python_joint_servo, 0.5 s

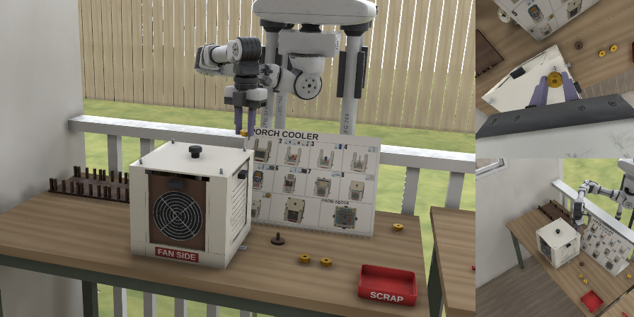R joints 60 102 -78 98 -76 100 -124, 738 -81 304, 1 1 -100, 26 97 1, 27. Torso joints 654. Base. Camera 2144 283 658, -92 -25 -29, -27 96 3
arm.servo_j([1.045, 1.777, -1.358, 1.707, -1.329, 1.738, -2.172])
arm.gripper.move(0.027)
torso.move(0.654)
base.move(0.000, 0.000, 0.000)

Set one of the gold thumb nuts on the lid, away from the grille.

arm.servo_j([1.048, 1.748, -1.394, 1.732, -1.361, 1.711, -2.161])
arm.gripper.move(0.023)
